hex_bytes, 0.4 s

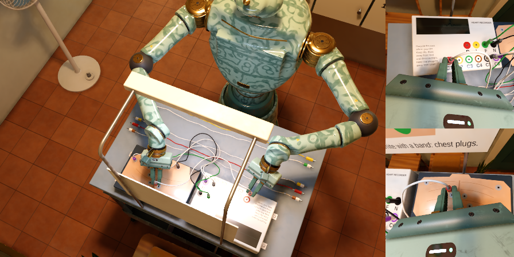R -210 1325 396, -10 75 -66, -99 0 15, 12. L 148 1303 345, -41 77 -50, -76 2 65, 12. Base. Camera 1429, -5 91 42, 100 5 0

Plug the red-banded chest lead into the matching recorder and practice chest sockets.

7887DD81D800800800FF180181C8C8800800800FFF800800800
